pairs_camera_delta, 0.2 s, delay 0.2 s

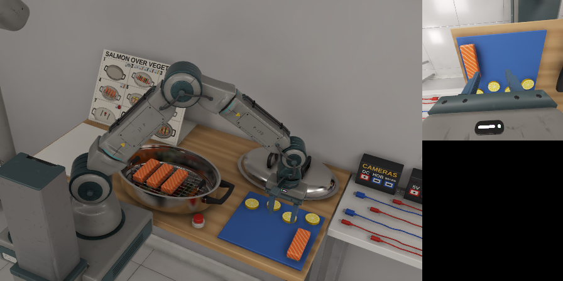R 210 218 1407, -5 83 55, -89 -29 35, 58. Base. Camera 1067, 4 -83 -56

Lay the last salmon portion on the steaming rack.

position x=+56 y=+48 z=-13 rotation rx=+0.0 ry=+0.3 rz=-0.3 | base forward=+0 left=+0 turn_left=+0.0
